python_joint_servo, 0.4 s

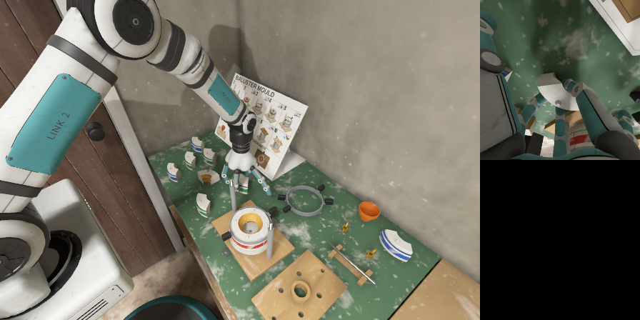R joints -6 47 97 1 41 118, 585 60 33, -10 1 -99, -40 -92 4, 158, tips 0 -118 127, 14 -5 151, 69 95 129, -17 24 146, -28 -10 147. Torso joints 733. Base. Camera 207 -376 645, 50 56 -66, 71 -70 -6
arm.servo_j([-0.104, 0.823, 1.699, 0.025, 0.719, 2.066])
arm.gripper.move(0.158)
arm.move_thumb(0.000, -0.118, 0.127)
arm.move_index(0.014, -0.005, 0.151)
arm.move_middle(0.069, 0.095, 0.129)
arm.move_ring(-0.017, 0.024, 0.146)
arm.move_little(-0.028, -0.010, 0.147)
torso.move(0.733)
base.move(0.000, 0.000, 0.000)

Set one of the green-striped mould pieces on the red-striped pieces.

arm.servo_j([-0.098, 0.641, 1.745, 0.019, 0.856, 2.057])
arm.gripper.move(0.157)
arm.move_index(0.005, -0.001, 0.146)
arm.move_middle(0.069, 0.095, 0.130)
arm.move_ring(-0.013, 0.020, 0.144)
arm.move_little(-0.023, -0.009, 0.146)
